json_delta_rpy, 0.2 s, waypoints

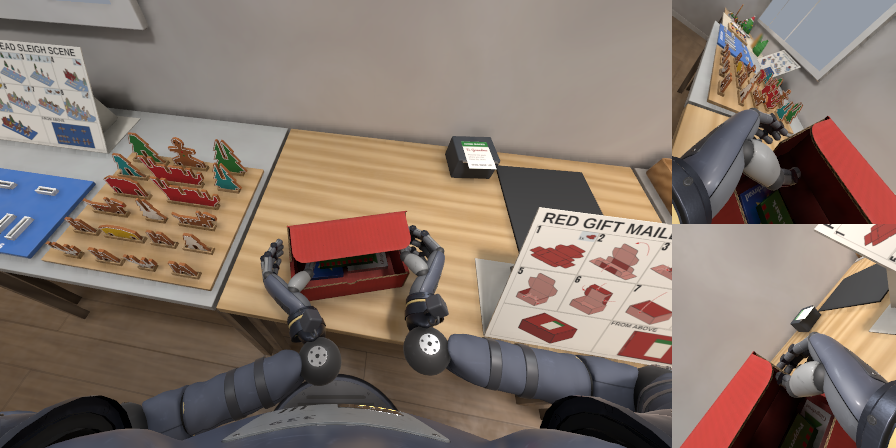R 436 -135 953, 85 51 -9, 52 -86 2, 0, tips 15 44 123, 21 60 125, 5 59 125, -12 56 121, -27 58 110. L 417 86 925, 97 -22 -9, -22 -98 -1, 55, tips 15 -12 124, 21 -82 125, 4 -82 125, -13 -82 121, -28 -84 109. Base. Head 0 56. Camera 121 -1 1450, 57 0 -82, 0 -100 0

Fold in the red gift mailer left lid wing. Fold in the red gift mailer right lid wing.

{"right": {"position": {"x": -0.4, "y": 1.1, "z": -2.3}, "rotation": {"roll": 0.1, "pitch": 0.4, "yaw": 0.7}, "thumb": {"thumb_x": 1.1, "thumb_y": 12.7, "thumb_z": -5.4}, "index": {"index_x": -0.6, "index_y": -9.8, "index_z": -3.4}, "middle": {"middle_x": -0.5, "middle_y": -5.0, "middle_z": -1.7}, "ring": {"ring_x": 0.6, "ring_y": -1.6, "ring_z": -0.1}, "little": {"little_x": 0.1, "little_y": 0.1, "little_z": 0.0}}, "left": {"position": {"x": -20.9, "y": -0.1, "z": 1.9}, "grip": 0.58, "thumb": {"thumb_x": -0.7, "thumb_y": 0.8, "thumb_z": 0.1}, "index": {"index_x": 0.5, "index_y": 0.0, "index_z": -0.1}, "middle": {"middle_x": 0.4, "middle_y": 0.1, "middle_z": 0.1}, "ring": {"ring_x": -0.2, "ring_y": 0.6, "ring_z": 0.0}, "little": {"little_x": 0.1, "little_y": -0.1, "little_z": 0.0}}, "base": {"forward": 0.2, "left": 0.0, "turn_left": 0.0}}
